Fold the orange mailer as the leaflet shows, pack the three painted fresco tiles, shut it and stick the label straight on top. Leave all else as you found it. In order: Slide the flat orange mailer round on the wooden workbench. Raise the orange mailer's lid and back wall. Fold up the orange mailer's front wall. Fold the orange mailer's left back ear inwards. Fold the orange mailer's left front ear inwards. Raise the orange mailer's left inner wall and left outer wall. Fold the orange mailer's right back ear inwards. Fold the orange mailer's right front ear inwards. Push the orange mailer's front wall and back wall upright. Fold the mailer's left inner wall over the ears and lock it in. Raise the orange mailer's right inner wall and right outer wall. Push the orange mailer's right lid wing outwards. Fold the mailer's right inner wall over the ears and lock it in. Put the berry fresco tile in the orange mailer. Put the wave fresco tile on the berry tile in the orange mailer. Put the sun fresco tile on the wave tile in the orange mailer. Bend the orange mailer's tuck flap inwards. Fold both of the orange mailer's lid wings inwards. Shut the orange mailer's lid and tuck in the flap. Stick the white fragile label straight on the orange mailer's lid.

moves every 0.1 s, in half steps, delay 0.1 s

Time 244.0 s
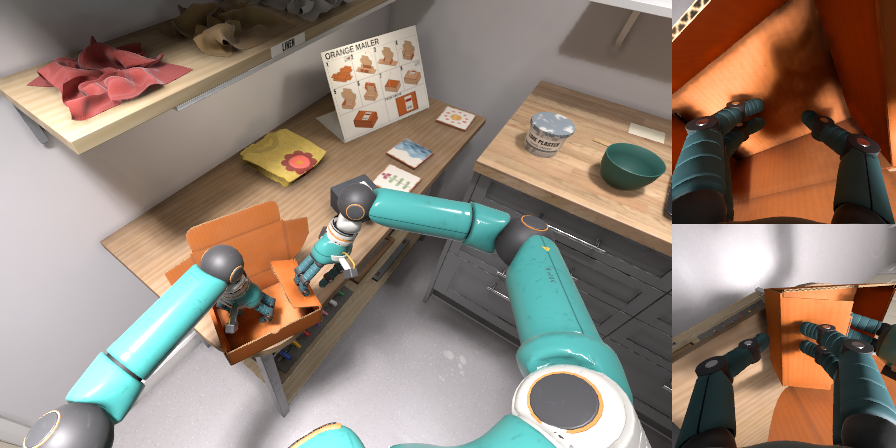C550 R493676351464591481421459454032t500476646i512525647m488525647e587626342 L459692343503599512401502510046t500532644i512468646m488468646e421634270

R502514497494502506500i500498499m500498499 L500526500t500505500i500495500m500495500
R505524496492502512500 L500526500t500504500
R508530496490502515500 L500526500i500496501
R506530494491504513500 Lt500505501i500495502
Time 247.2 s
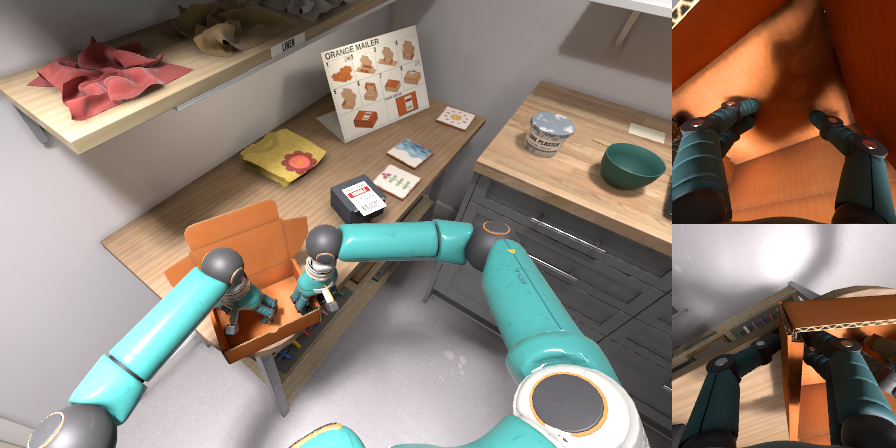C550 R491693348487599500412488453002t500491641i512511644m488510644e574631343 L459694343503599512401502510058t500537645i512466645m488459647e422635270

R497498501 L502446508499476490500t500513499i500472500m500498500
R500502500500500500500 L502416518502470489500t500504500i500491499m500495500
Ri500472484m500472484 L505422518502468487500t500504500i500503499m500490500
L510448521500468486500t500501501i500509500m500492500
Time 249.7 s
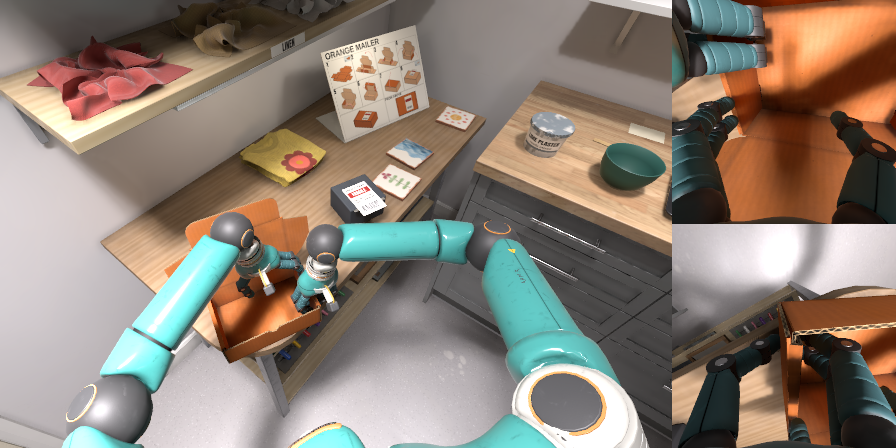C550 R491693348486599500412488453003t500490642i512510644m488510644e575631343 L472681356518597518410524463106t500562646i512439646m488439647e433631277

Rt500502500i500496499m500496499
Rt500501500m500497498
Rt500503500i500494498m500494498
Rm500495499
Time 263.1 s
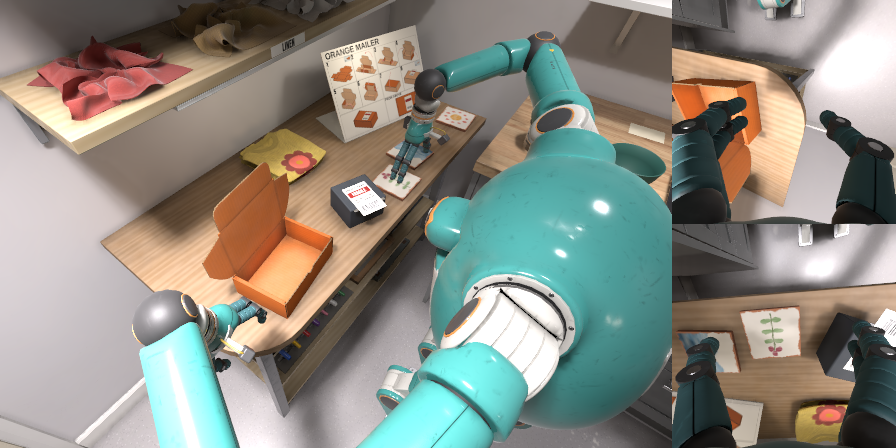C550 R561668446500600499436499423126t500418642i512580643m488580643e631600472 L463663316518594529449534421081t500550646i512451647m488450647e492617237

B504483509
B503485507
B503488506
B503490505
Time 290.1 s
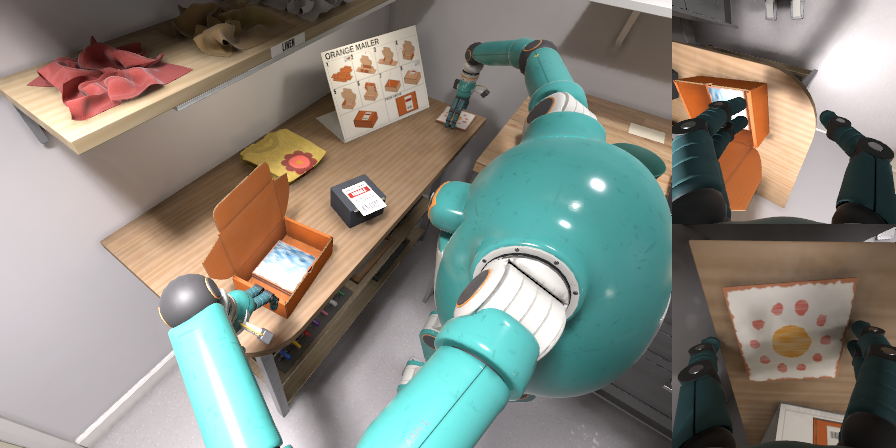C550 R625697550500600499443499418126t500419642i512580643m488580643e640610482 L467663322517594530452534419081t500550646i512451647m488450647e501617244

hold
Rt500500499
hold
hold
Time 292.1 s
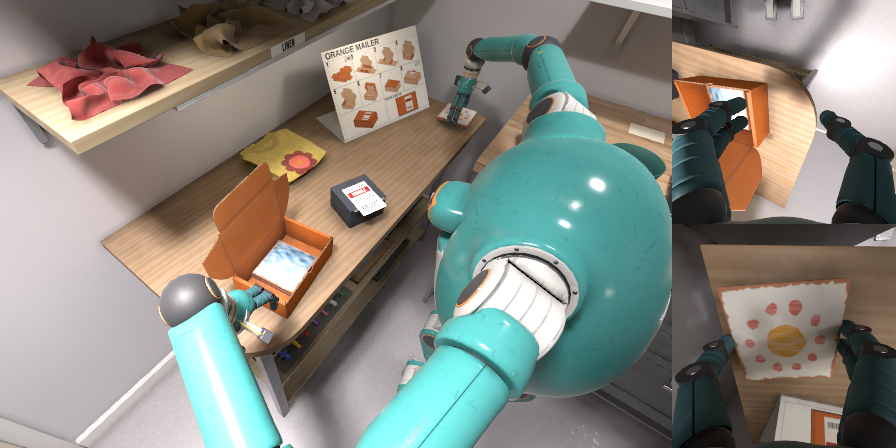C550 R625691550500600499443499418114t500436647i512567648m488567648e641607482 L467663322517594530452534419081t500550646i512451647m488450647e500617244

R481394475
R465412455
R446448433500498500500
R434480419
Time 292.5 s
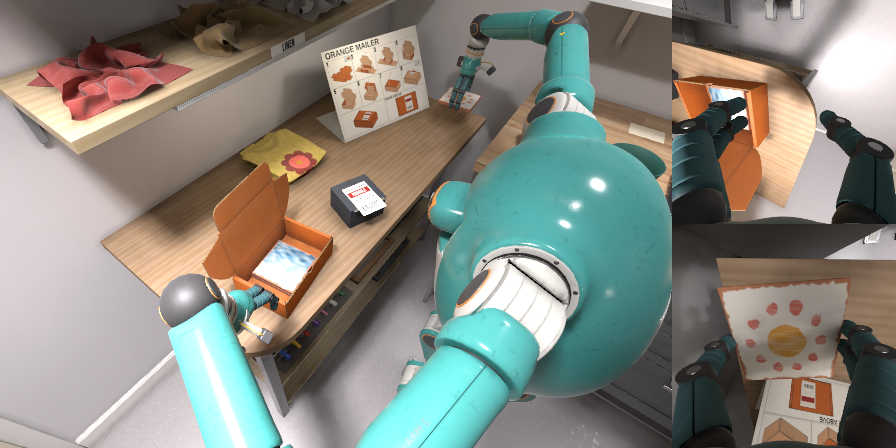C550 R619671543500600500443500418114t500437647i512568647m488568647e648592478 L467663322517594530452534419081t500550646i512451647m488450647e500617244

R429498412
R429500412
R430500410500498500500
R429500412
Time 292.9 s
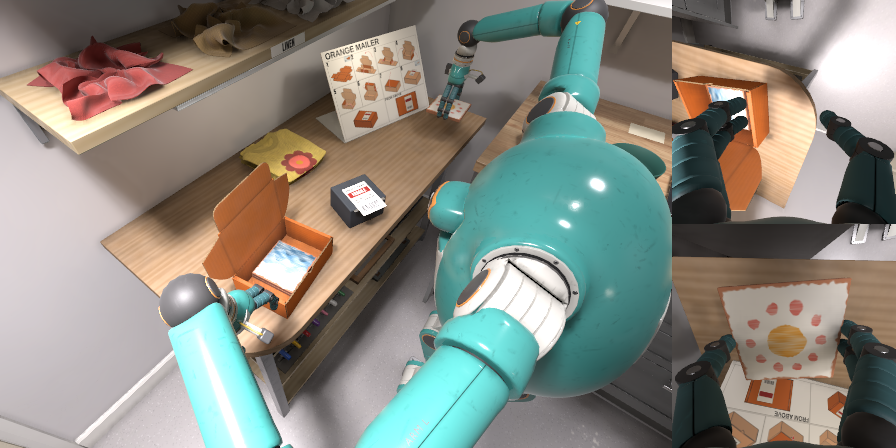C550 R606671526500600500443500418114t500437647i512568647m488568647e652582474 L467663322517594530452534419081t500550646i512451647m488450647e500617244

R429500412499498502500
R428502411
R430502410
R430500410
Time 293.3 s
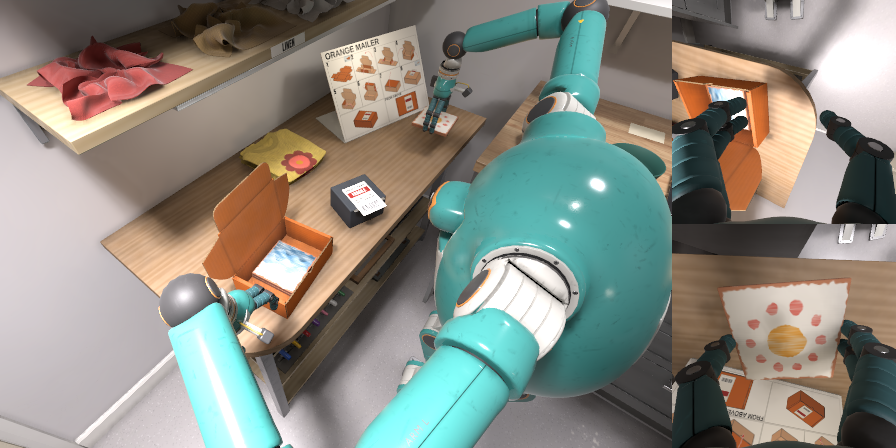C550 R591671506500600500445500417114t500437647i512568647m488568647e651581473 L467663322517594530452534419081t500550646i512451647m488450647e500617244

R429500412499498502500
R429502412
R429502412e458542527
R429500412e448546528
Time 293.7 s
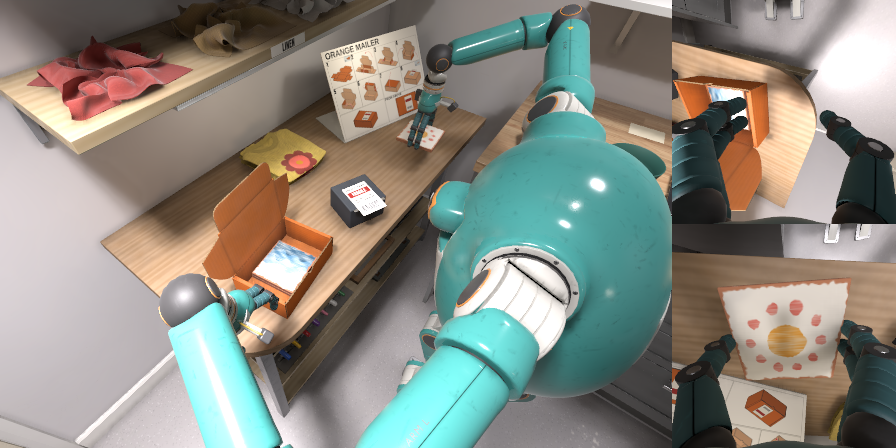C550 R576671486500600500445500416114t500437647i512568647m488568647e647588478 L467663322517594530452534419081t500550646i512451647m488450647e500617244

R428498411499498502500e436552527
R428502411e426558525
R429500412e415554520
R430502410e406554514
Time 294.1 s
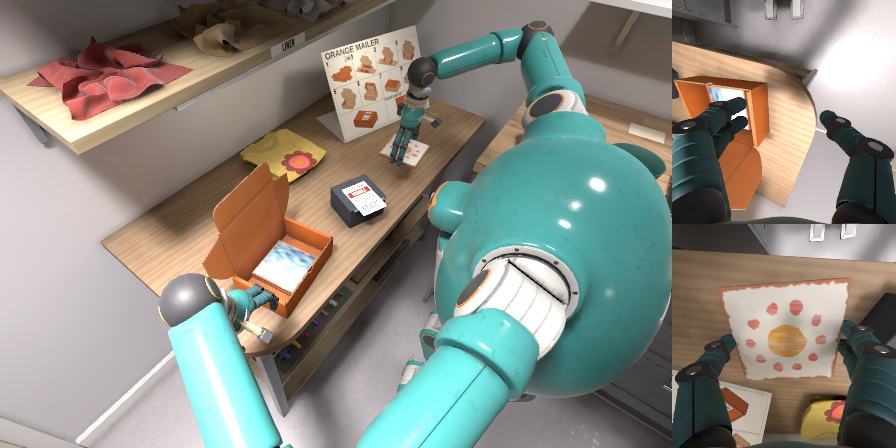C550 R558671464499600500447500416114t500437647i512568647m488568647e633599484 L467663322517594530452534419081t500550646i512451647m488450647e501617244

R429500412e397552506
R428500411499498502500e394546496
R430502410e389540486
R429500412
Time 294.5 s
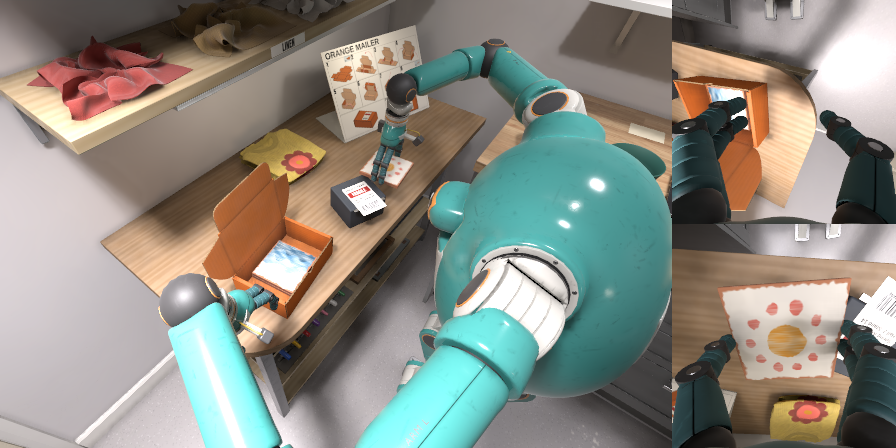C550 R543672444500600500447500415114t500437647i512568647m488568647e610611485 L467663322517594529452534419081t500550646i512451647m488450647e500617244

R429500409497498501500
R429500409
R429500412
R429500412
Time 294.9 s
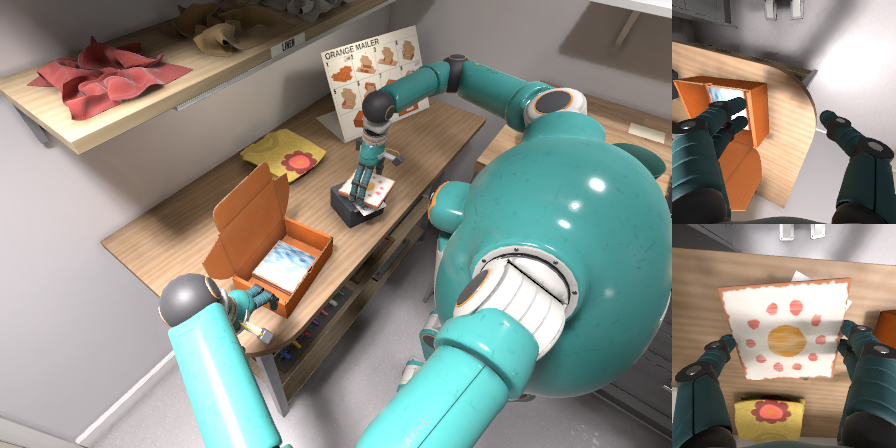C550 R529672427500600499448499414114t500437647i512568647m488568647e586618478 L467664322517594529452534419081t500550646i512451647m488450647e500617244

R428498413499498502500
R425500414
R421502420
R416502424500498500500
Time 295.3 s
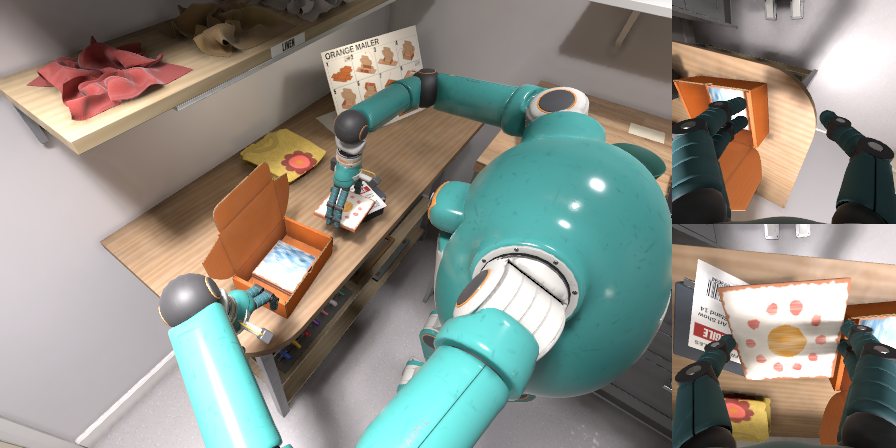C550 R512672405500600499449499414114t500437647i512568647m488568647e564621464 L467663322517594529452534419081t500550646i512451647m488450647e500617244

R415500426
R415500426499498502500
R415502426499498502500i500480504m500480504
R415502426499498502500
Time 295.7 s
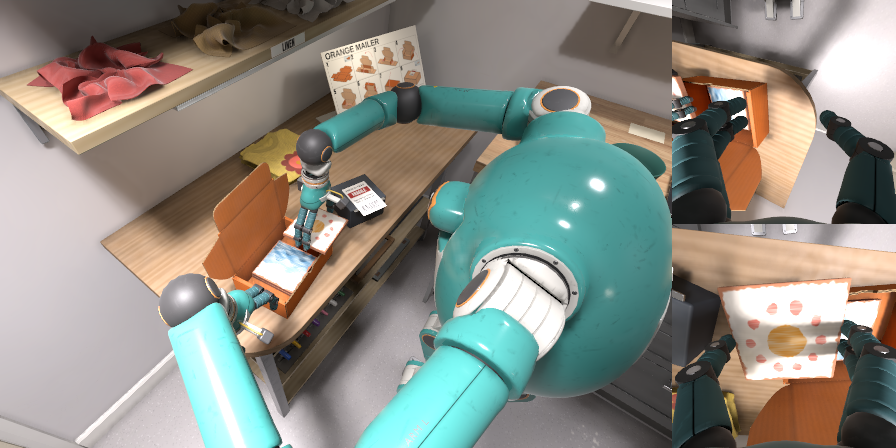C550 R495673391500600499450500413114t500437647i512568647m488568647e548620445 L467663322517594529452534419081t500550646i512451647m488450647e500617244

R417502430499498502500
R421502435
R449500458501498503500
R481498485
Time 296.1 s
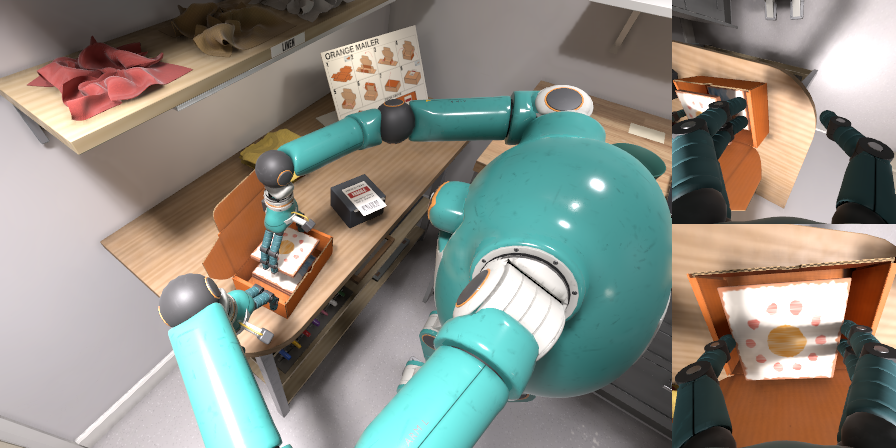C550 R476674374501600499451500413114t500437647i512568647m488568647e538617420 L467664322517594529452534419081t500550646i512451647m488450647e500617244

hold
hold
hold
hold
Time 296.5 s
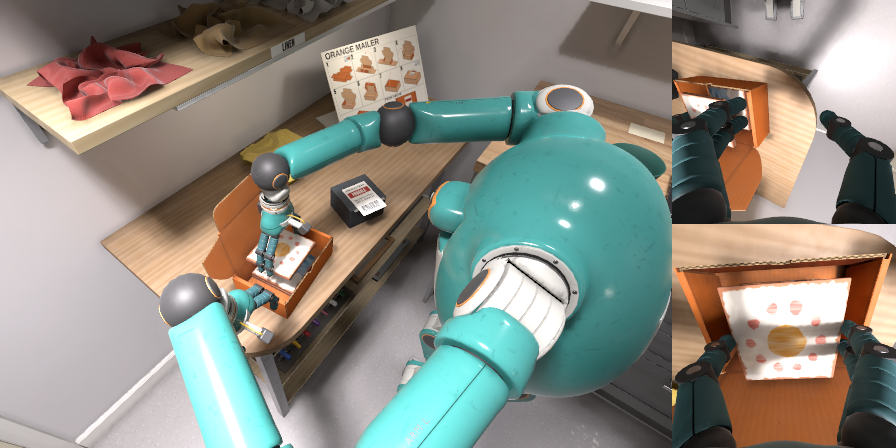C550 R475674374499600500452499412114t500437647i512568647m488568647e537616416 L467663322517594530452534419081t500550646i512451647m488450647e500617244

R499524504
R501548510
R502560508e504526498
R501554503e503520492
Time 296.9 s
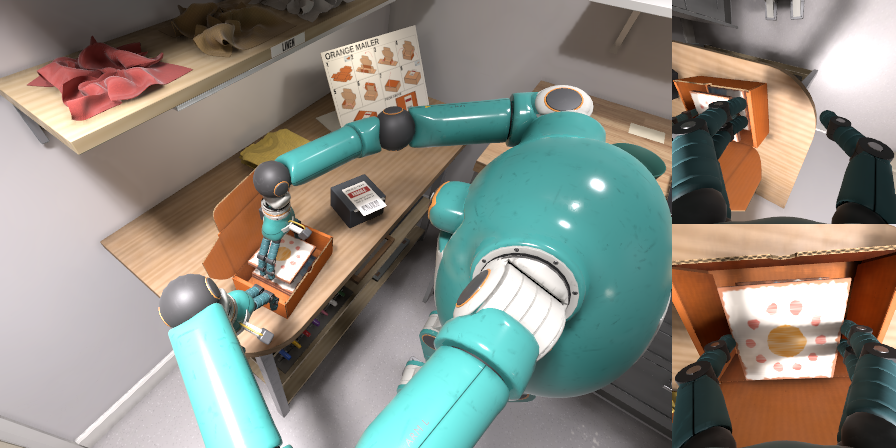C550 R475681375499600500451499413114t500437647i512568647m488568647e538619416 L467664322517594530452534419081t500550646i512451647m488450647e500617244

R500538500e503516492
R500522500e501512496
R500512500e499508497
R500510500e499506497
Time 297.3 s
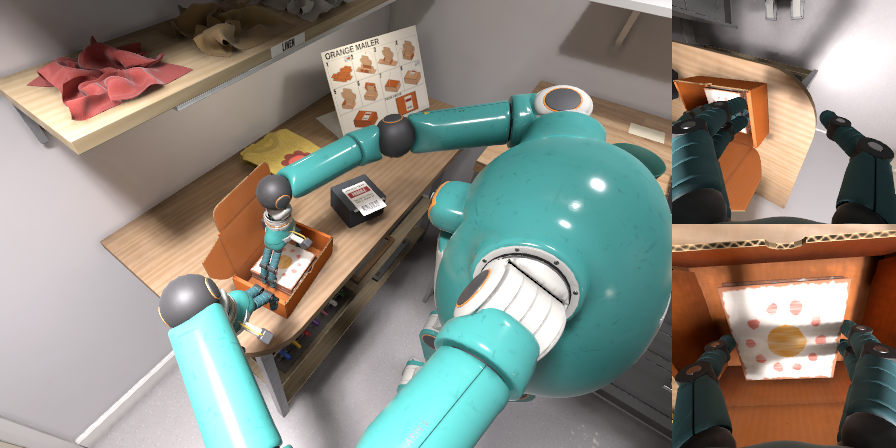C550 R475688375499600500452499412114t500437647i512568647m488568647e539623415 L467664322517594530452534419081t500550646i512451647m488450647e501617244

Re500504500
R500508500498500499500t500519502i500485503m500485503
Rt500506501i500495501m500495501
Rt500499500i500501500m500501500
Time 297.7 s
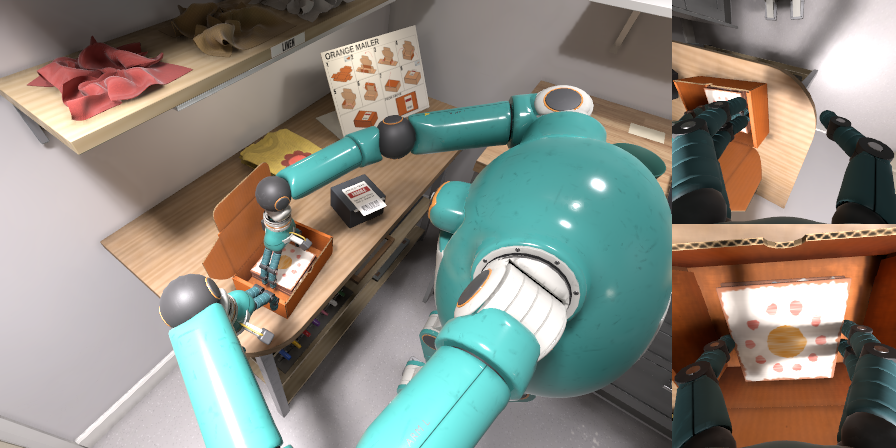C550 R475689375500600500452500412114t500436646i512568647m488568647e539623414 L468664322517594530452534419081t500550646i512451647m488450647e501617244

Rt500498500i500502500m500502500
Rt500498501i500503501m500503501
Rt500497501i500504500m500504500
Rt500491499i500505498m500505498
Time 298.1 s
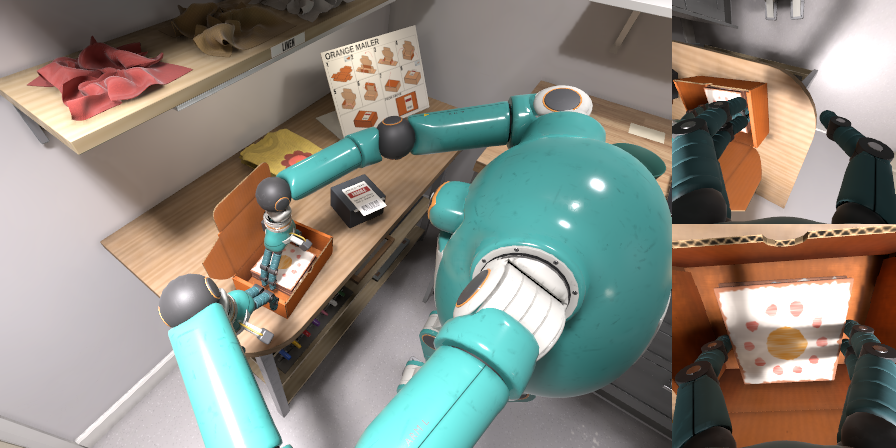C550 R475690375500600499452499413122t500433647i512572647m488572647e539624414 L467664322517594530452534419081t500550646i512451647m488450647e500617244

Ri500503499m500503499
Rt500494498i500502499
hold
hold
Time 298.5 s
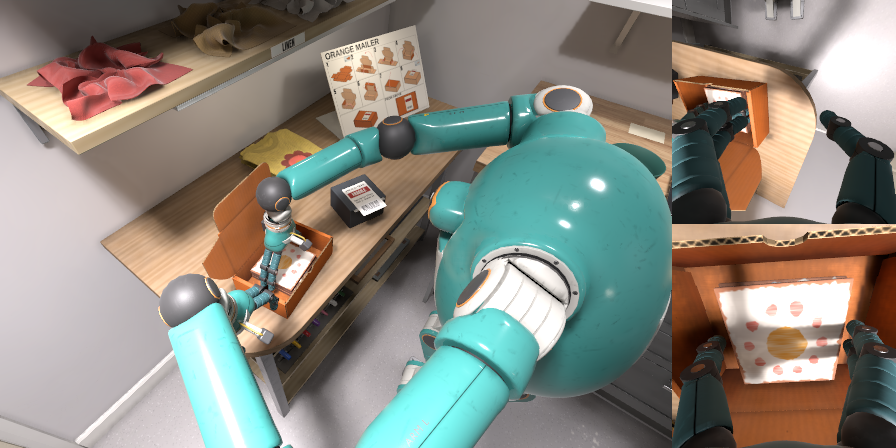C550 R475690375500600499452499413126t500424645i512575646m488576646e539624414 L467663322517594530452534419081t500550646i512451647m488450647e501617244

hold
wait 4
R504446501
R511396505497502501500t500502501m500498501
R529394529489512502500i500498501
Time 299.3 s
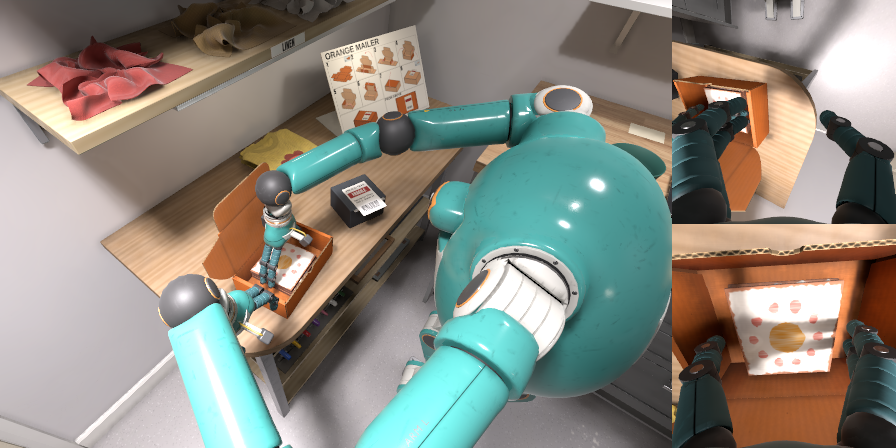C550 R475682375500600499452499413126t500424645i512575646m488576646e538622416 L467663322517594530452534419081t500550646i512451647m488450647e500617244

R550422558477520502500t500504501i500497501m500495501
R566446585468526500500t500503501i500498501m500497501e561514649
R574464598463530502500t500510503i500493502m500492502e586528652 L498496503501498498500t500503500i500497500m500498500
R570470597460534502500t500504499i500495500m500497499 L479480503504484483500
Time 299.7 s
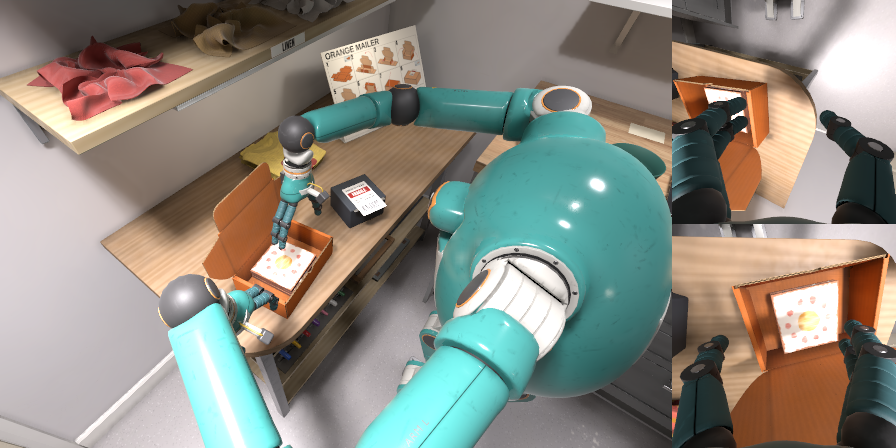C550 R487666388496598481439483423126t500428646i512573647m488571647e546619440 L467664322517594530452534419082t500550646i512451647m488450647e501617244

R559464595461534500500 L457460503511466466500t500503500i500497500m500498500
R544456589461534500500t500500498i500498499m500499498 L447452503515456457500t500504500i500497500m500496500
R529450582460534502500t500502499i500497499m500497499 L446452502513456456500t500503500m500497500
R523448578460532502500t500503500i500496500m500495500 L447452503513456456500t500505500i500495500m500495500
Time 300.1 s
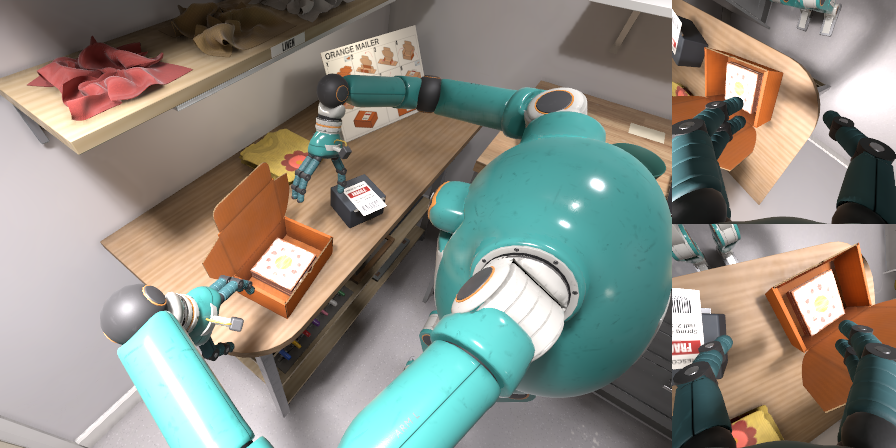C550 R497658405488590458424465445118t500432646i512568647m488567647e568625465 L460656323529587541479547414088t500553646i512448647m488448647e497619248

R519448575463532502500t500504500i500495500m500495500 L447452508513456456500t500502500i500497500m500498500
R504450570460534502500t500503500i500495500m500495500 L443456520513456456500t500504500i500495500m500495500
R479454560457536503500t500503500 L441462538513456458500
R438472535460534502500t500502500 L443476568512462465500t500503500m500497500
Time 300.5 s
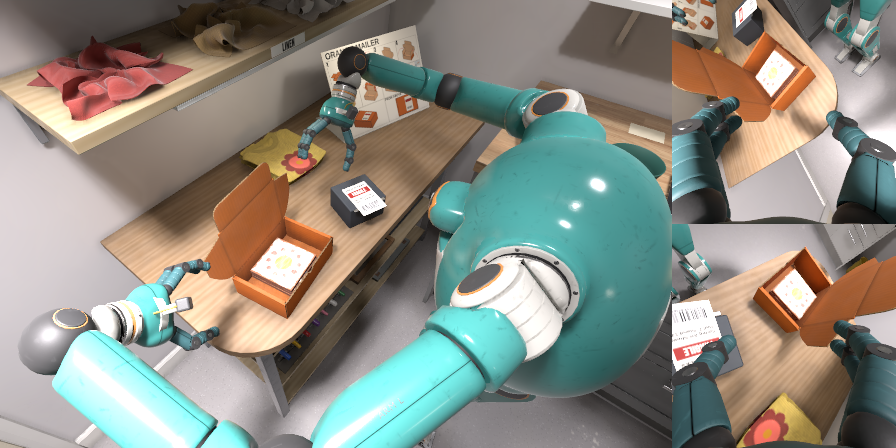C550 R500646421473574438415452479107t500437645i512562647m488561647e584629475 L448645326539570560525555420096t500557646i512444647m488444647e490620257

R405490506467528502500t500504501i500496501m500495501 L446492591509472472500
R425502493480516501500t500501500i500499500m500499500 L464500568504484483500
Rt500506501i500494501m500495501 L486500524
Rt500499500i500501500m500502500 L500498500
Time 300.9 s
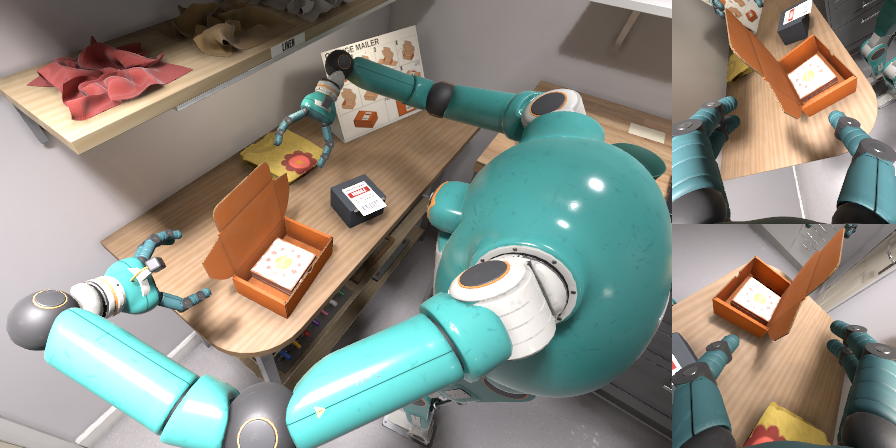C550 R484642425459557429414450509101t500440646i512558647m488558647e579633471 L437642342539557572553550432101t500560646i512441647m488441647e483623272

hold
Ri500503499
R497502501
hold
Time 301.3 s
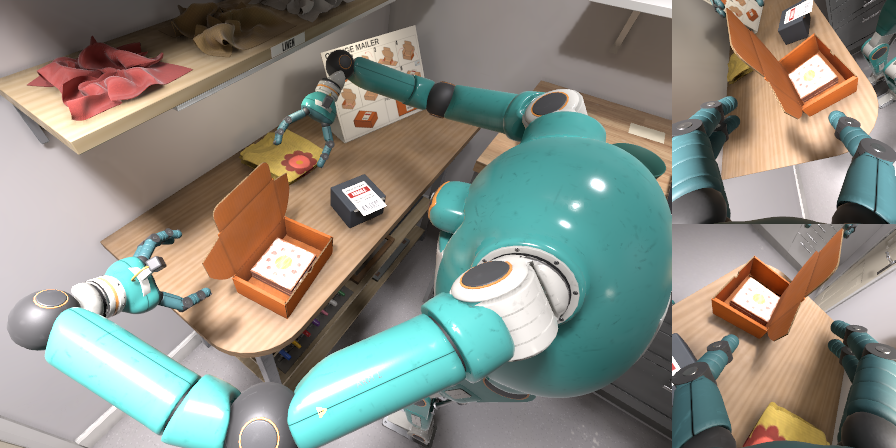C550 R484642425459557429414449509102t500439646i512559647m488559647e579633471 L438642342539557572553551432102t500560646i512441647m488441647e483623272

L498500499
hold
L500502500
hold
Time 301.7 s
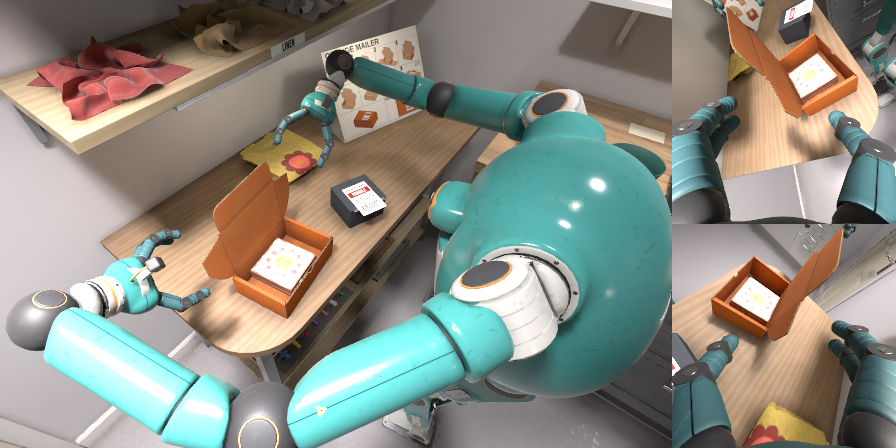C550 R484641425459557429414449509103t500439646i512560646m488559647e579633471 L437642341539557572553551432102t500560646i512441647m488441647e483623272

hold
R483500467t500501499i500499500e486494493 L517502528t500499500m500501500
R468500440t500503499i500497500m500497499 L533504556t500497500i500503500m500503500
R464498442500498500500t500513501i500490501m500491501 L530502556500502500500t500487501i500508501m500508501
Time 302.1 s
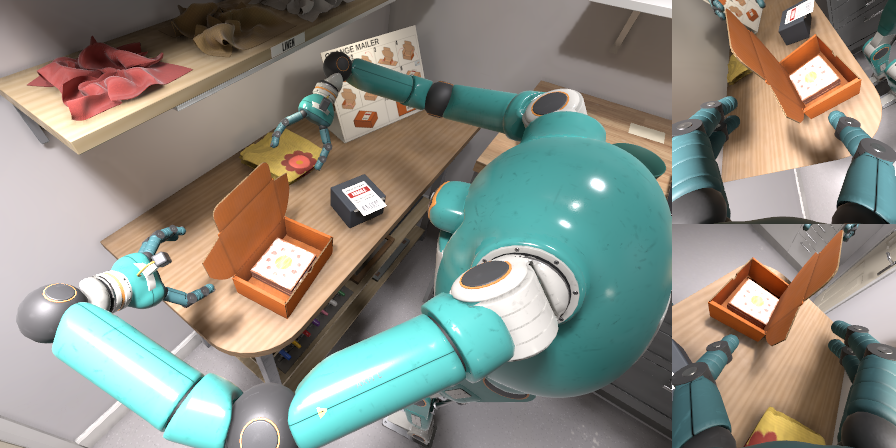C550 R482641420459557429414449509102t500440646i512559646m488559647e578632470 L440643346538557572553551432101t500559646i512441647m488442647e483624272

R470496458503496499500t500503500i500496500m500498500 L518498546499504502500t500497500i500502500m500502500
R474496471i500498500m500498500 L512496537499504502500i500501500m500501500
R478498476503496499500t500513500i500489500m500488500 L509496533499504502500t500489500i500510500m500511500
R480498477t500499500i500497500m500498500 L507498529499504502500t500501499i500502499m500502499e492494516
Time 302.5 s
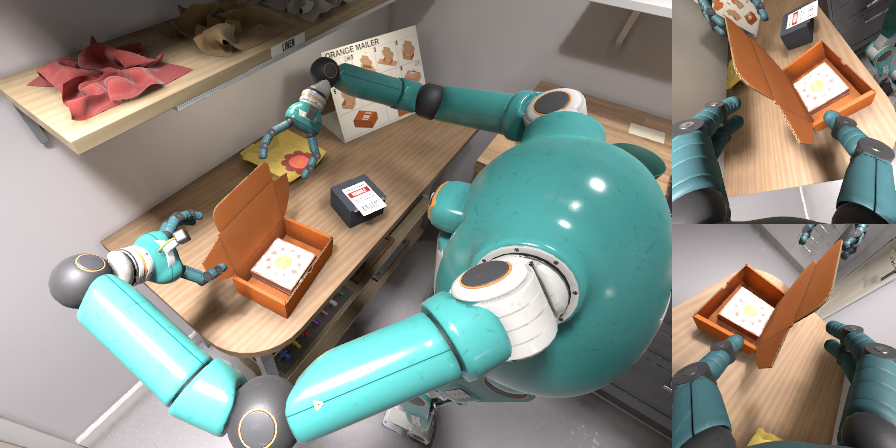C550 R476641412461558429414450506092t500445646i512554647m488554647e570631465 L444642354540558571551551430092t500554646i512445647m488445647e483625275

R480496477502496501500t500501500i500497500m500497500 L507498529499504502500t500499499i500503499m500503499
R480498479t500500499i500496500m500497500 L509498526499504502500t500501499i500501499m500501499
R482498481503498499500t500516499i500486499m500486499 L508496524499502502500i500505500m500505500
R485498480t500501500i500498500m500499500 L509498523498500503500t500496500
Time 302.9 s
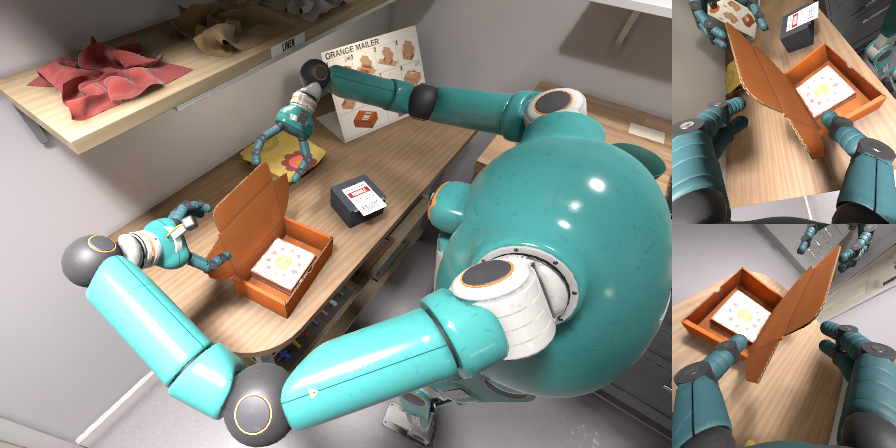C550 R471641406463559429414450503078t500451646i512546647m488547647e564629461 L446642361541560569548550428082t500550645i512451646m488452646e481625278

R486498481503500499500t500504500i500496500m500497500 L508500520t500494500i500506500m500505500
R488500482504500501500t500499500i500503500m500502500 L508500520501500503500t500477498i500518499m500517499
R487498484t500501500i500499500m500497500 L508498520501500503500t500498500i500505500m500505500
R487498484502502501500t500503500i500496500m500497500 L508498520t500500501
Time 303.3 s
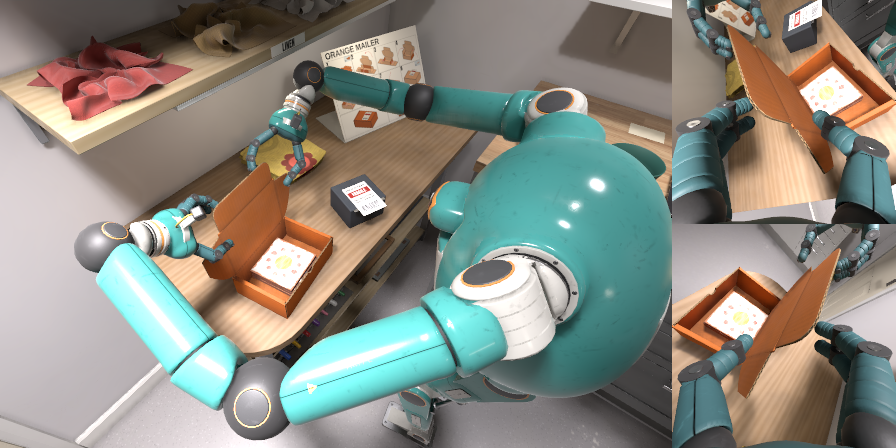C550 R468640402463561430414449501069t500456646i512542647m488543647e561627458 L448642366540561569547551428056t500536645i512463646m488463646e481625280

R487500484502502504500t500516498i500486499m500487499 L507500519501498503500t500503501i500498501m500499501
R488500482t500505500i500497500m500496500 L507500519502498504500t500498500m500501500
R488500482502502504500t500513498i500489499m500489499 L508500520502498504500t500496500i500504500m500504500
R487500484504502505500t500498500i500501500m500501500 L509500518502498504500t500494499i500505499m500505499
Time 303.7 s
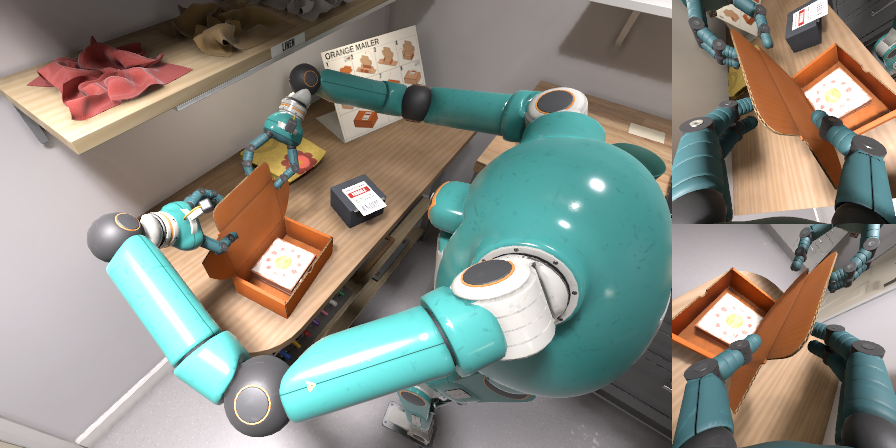C550 R466640399462561431415448501051t500466645i512533646m488535647e558627456 L449641369538561569546552428061t500540646i512462647m488462647e481626281

R489498483503502507500t500499500i500500501m500499500 L508502517504498505500t500481496i500515497m500515498
R489500483503504507500t500498501i500501500 L508500517506498506500t500497500i500502500m500502500
R489502483503502509500m500499500 L508500517504498508500t500482495i500515497m500515497
R495504489509496518500 L508504510509502518500t500506502i500497501m500496501
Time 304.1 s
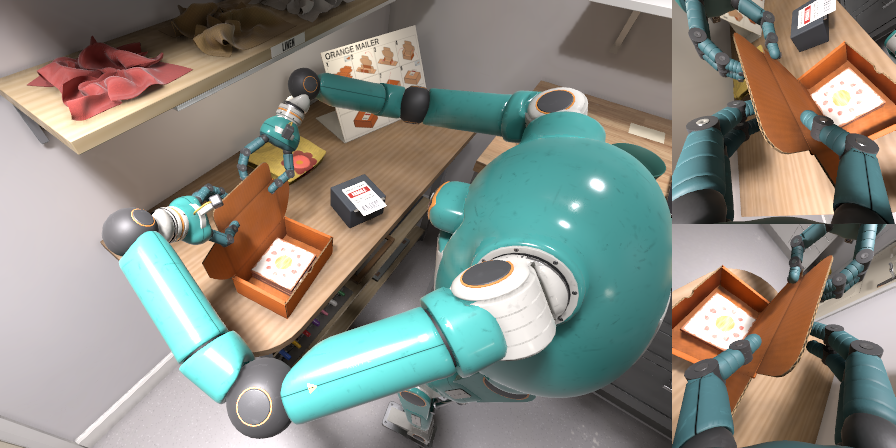C550 R463640395458561433417444502050t500466645i512533647m488533647e557627455 L451642374535561571545556431038t500527644i512471645m488472646e481627281

R502508494515492527500 L506508502515508527500
R505508496518492531500 L507510497518510531500
R505508496519490532500e520512516 L507508497518510534500
R508504496517490533500 L509504497519510532500
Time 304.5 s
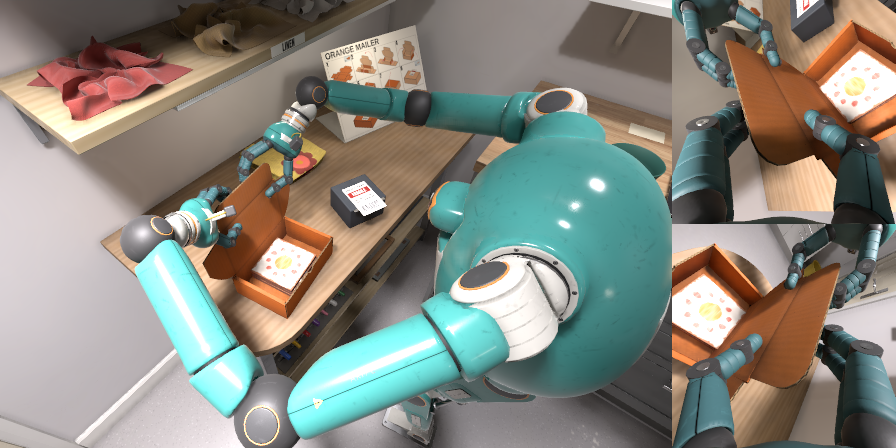C550 R463641393448558438431428490048t500467645i512532646m488533647e560630456 L452643375526559577528571436046t500532646i512469646m488469646e483631277

R511502495515490534500 L511502495520510531500e518520469
R509502497515490534500 L511502495520510531500
R509504497515490534500 L511502495520512531500
R507506497515486532500 L511504495520516531500
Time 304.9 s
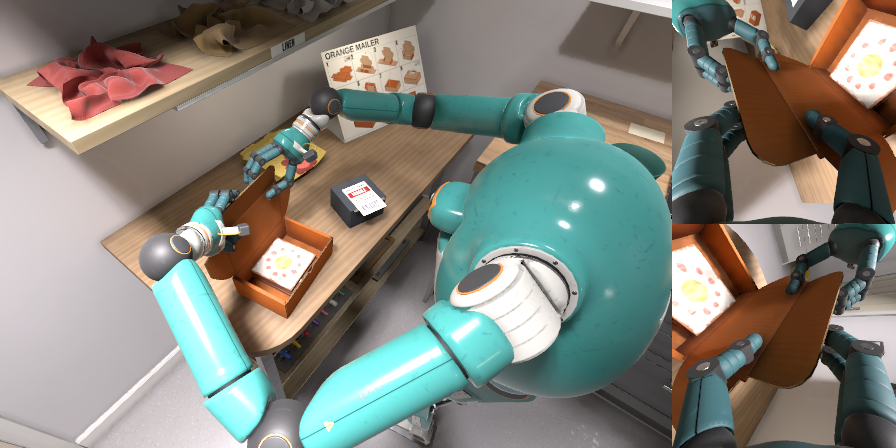C550 R465642392439551440453415477048t500467645i512532646m488533647e565634459 L454643374518551584505585447048t500533646i512467647m488468647e488636270

R507508497516482530500 L511506495519518529500i500501500
R506510499516480530500 L509508494518520527500
R506512499516480530500 L509512494517522528500t500501500
R506514499516478530500i500500501 L508514496516522530500i500502500
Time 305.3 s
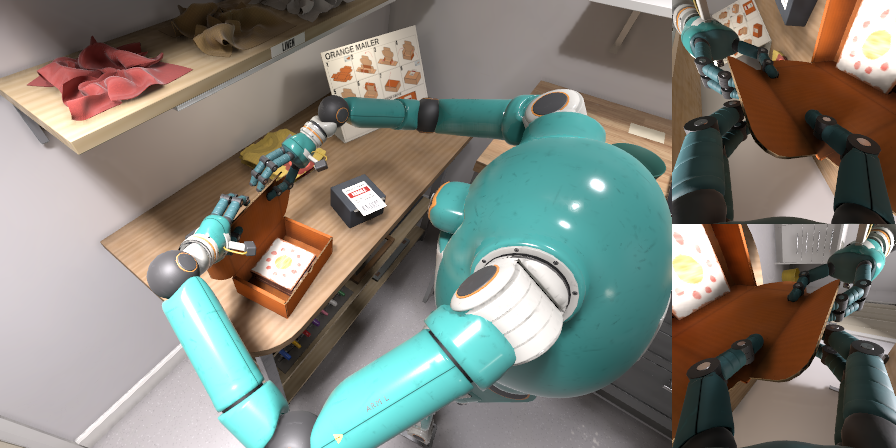C550 R467642391436544437474411464047t500468645i512533646m488533647e569639461 L456644373519544588484590459048t500532646i512466647m488468647e491642268

R506516499517478528500t500497501 L508516496514524529500t500502500i500503500
R507522497518478527500t500496501i500499500 L508522496513524531500
R507528497520478523500i500498500 L508528496510522531500t500503500i500504499
R504534498520480521500t500495501 L508534496507520526500i500505499
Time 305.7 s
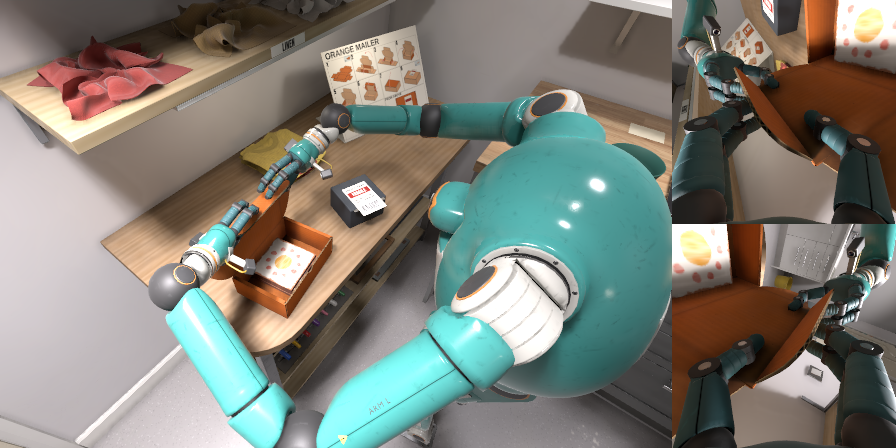C550 R469646390438538432503414449047t500469645i512534647m488533647e572643461 L458647371525538589455586475048t500531645i512465647m488468647e494647270

R504534498516484516500i500497499 L505536496504516522500i500506499
R502526501509492508500t500495500 L501526498503508514500t500503500
R499510502502498501500t500492500i500500499m500503500 L499510497501502503500t500506500i500501499m500496500
R501494506484508492500t500492500i500502500m500504500 L496496495501492481500t500506500
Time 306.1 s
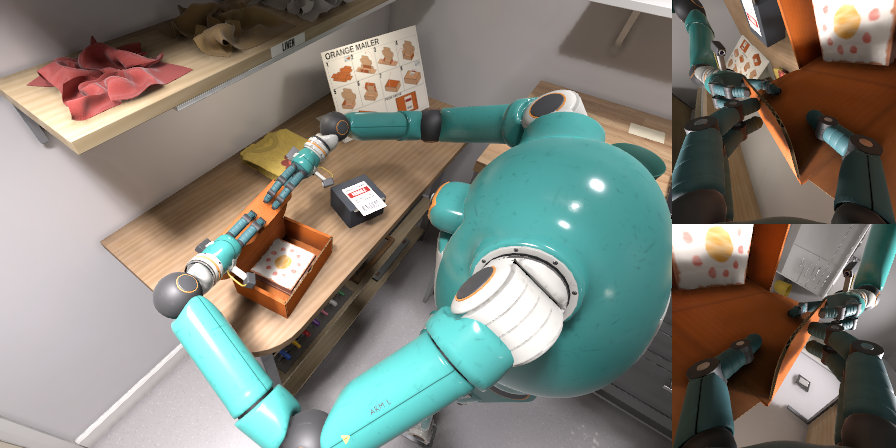C550 R470651390440539430515420443050t500466646i512533647m488533647e573646460 L460652371528539588443580483050t500535645i512467647m488468647e496651271

R506484509467516485500t500491500i500503500m500504500 L493486488503484463500t500506500i500498499m500495500
R517478518461516483500t500492500i500507500m500506500 L493478478506484458500t500505500i500495500m500494500
R528474526465510488500t500497500i500507500m500506500 L491474463508490462500t500503500i500495500e512498479
R544476542480494501500t500498500i500507500m500507500 L487474441512506482500t500504500i500493500m500494500e504490483
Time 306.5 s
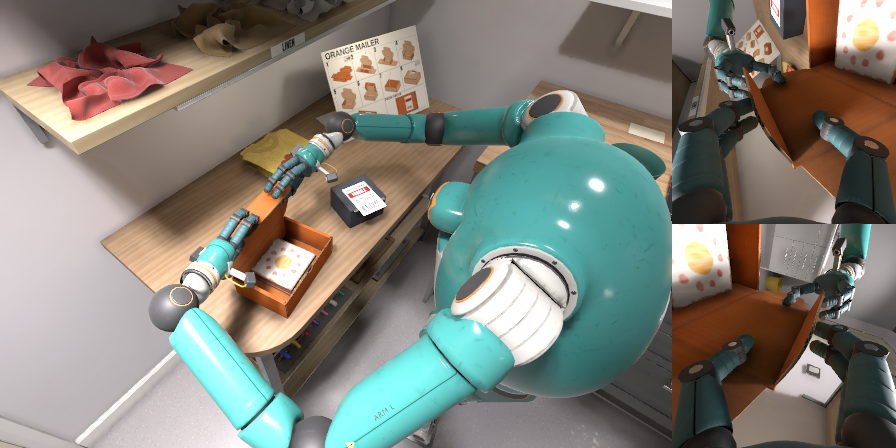C550 R473647393437529428501408462065t500456646i512539647m488538647e577649460 L458649367528529592466592481063t500542645i512461646m488462647e497652269

R556480552498478513500t500501500i500502500m500503500 L482480423511522505500t500501500i500496500m500497500
R555494561519472515500 L475494423503528524500
R545506562534472511500t500503500i500497500m500498500 L470506429493526536500i500500501
R531516557542476506500t500511499i500492499m500492499 L469516443484522542500t500490500i500507500m500507500
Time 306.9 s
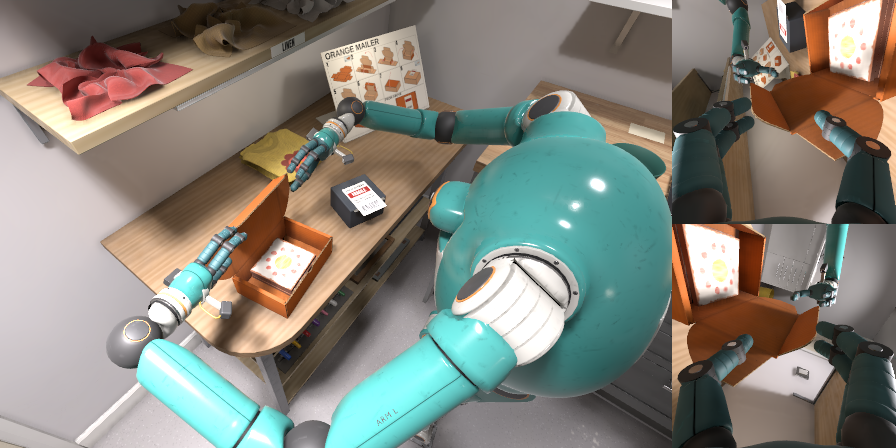C550 R484645405446528421514410459069t500456646i512543647m488542647e586651465 L454646351539527588458590491069t500543645i512457646m488458647e496648266

R519522547545480504500t500502500i500498500m500498500 L468522457477520542500t500498500i500503500m500502500
R502524533548484501500 L473524479473516540500t500487498i500510499m500510499
R487524520548486496500t500495500i500504500m500504500 L476526500472514539500t500504500i500498500m500497500
R475526512549488495500m500503500 L477526513471512540500
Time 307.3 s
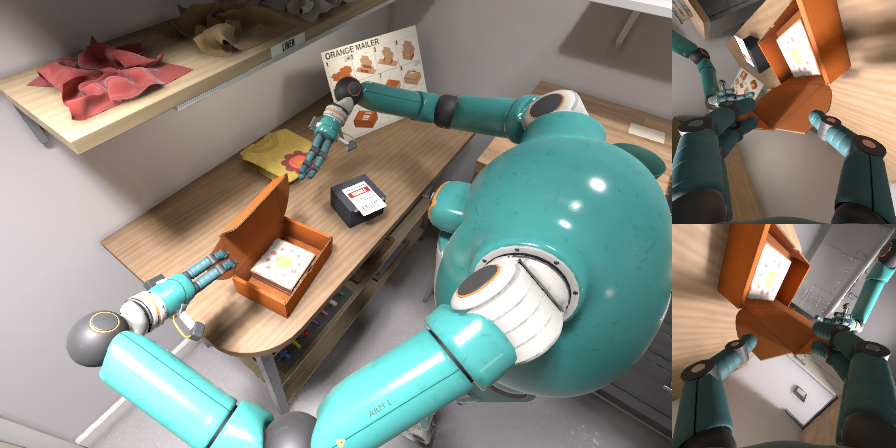C550 R487650414456553428524429434062t500460646i512539647m488539646e585641470 L448651344538553575431571485053t500535645i512463646m488465646e491639267

R471524507549488495500t500497500m500503500 L479524520469512539500t500506501i500497500m500496500
R471524504550490493500 L482526524469510539500t500504500i500497500m500497500
R471522504546492492500t500499500i500501500e446448483 L483524522471510536500m500498500
R482514502528494497500e466466489 L489514512483506522500t500502500
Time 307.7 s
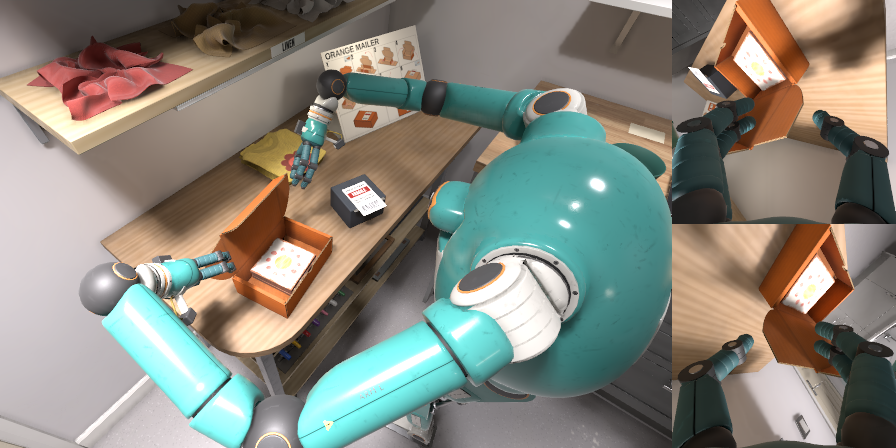C550 R481656416464578449528457414068t500457645i512542646m488542646e573630468 L443658348525578557412543479065t500542645i512459646m488460646e487634271

R494504501510498499500 L495504504494502508500
hold
hold
hold
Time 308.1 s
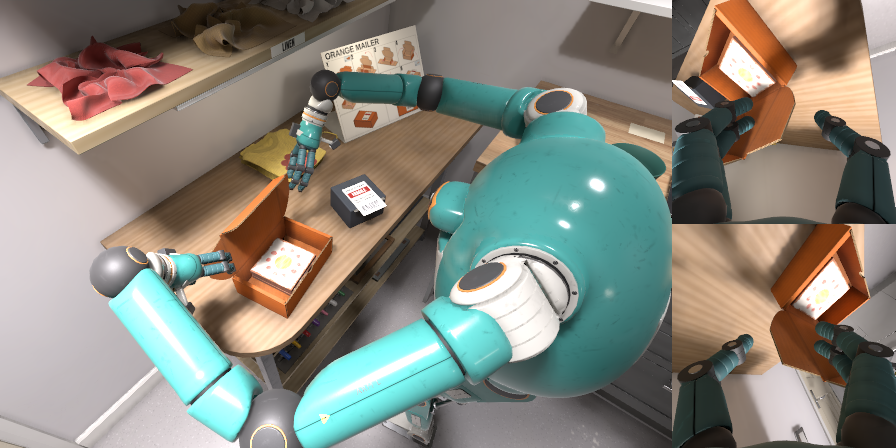C550 R480657416466582455529464411068t500456645i512542646m488542646e569625467 L442659349520582553409536479068t500543645i512458647m488458646e485632273

hold
L502500501
L503500502
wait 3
R495504489503498502500t500505500i500496500m500496500 L506502509499498504500t500496500i500503500m500503500
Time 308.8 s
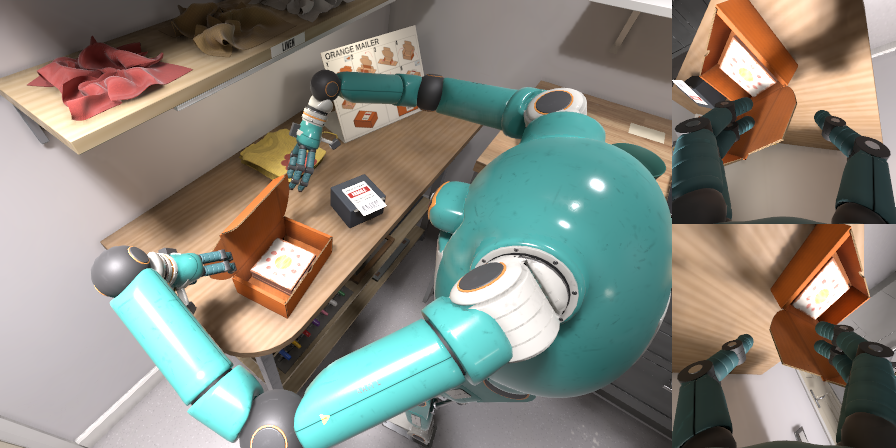C550 R480657416466582455529464411068t500456645i512542646m488542646e569625467 L442659349520582553409536479068t500543645i512458647m488458646e486632272

R489506481507498504500t500517498i500487499m500487499 L512504518499500509500t500484498i500512499m500512499e503500492
R486506478507498504500t500505500i500495500m500495500 L513506521499500509500t500498500i500501500m500501500
R486506481508500503500t500514498i500488499m500488499 L508506520500500507500t500484497i500513498m500513498
R486508481508500503500t500498501i500500501m500499501 L508508520500502507500t500501501i500502501m500501501
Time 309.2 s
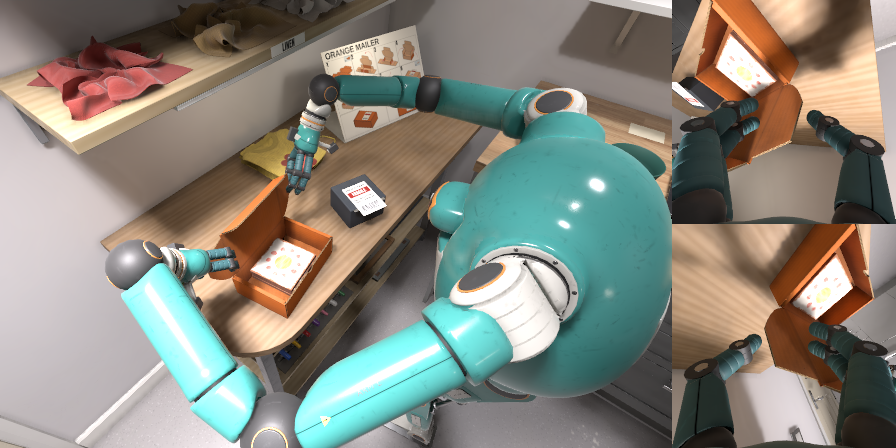C550 R478658413464583457531468411050t500467645i512534646m488534646e567625465 L444659352516584553408531478052t500534645i512465646m488465646e486633271

R487506484508500503500t500500501i500498501m500498501 L508508520498502506500t500489498i500509499m500509499
R487506484506498502500 L508508520498500506500t500503501i500500501m500500501
R488506482506502502500i500499500m500499500 L507506519498498506500
R492506487504518501500 L507506512499484504500
